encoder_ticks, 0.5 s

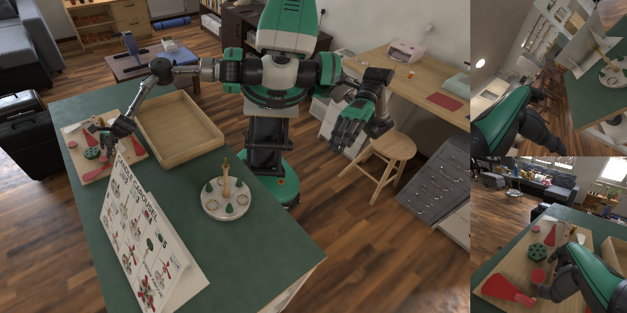R joints 131 90 -122 85 48 -96 142, 415 -714 57, 27 -32 -91, -76 -65 0, 32, tips 15 15 124, 15 79 125, 7 44 75, -10 40 66, -21 39 60. L joints 78 38 -20 114 63 -90 1, 556 148 309, 42 -6 -90, -65 67 -35, 96, tips 15 12 123, 21 -106 124, 4 -106 125, -13 -107 122, -28 -104 102. Torso joints 154. Base. Camera 1109 -154 834, -67 -2 -74, -5 100 2
3536,3071,659,3010,2599,955,3662,32,15,15,124,15,79,125,7,44,75,-10,40,66,-21,39,60,2936,2483,1819,3351,2767,1022,2054,96,15,12,123,21,-106,124,4,-106,125,-13,-107,122,-28,-104,102,154,0,0,2048

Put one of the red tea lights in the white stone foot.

3525,3059,653,2993,2608,970,3669,32,14,15,124,15,80,125,6,44,74,-10,40,67,-21,39,60,2936,2482,1819,3350,2767,1022,2054,96,15,12,123,21,-106,124,4,-106,125,-13,-107,122,-28,-104,102,154,0,0,2048
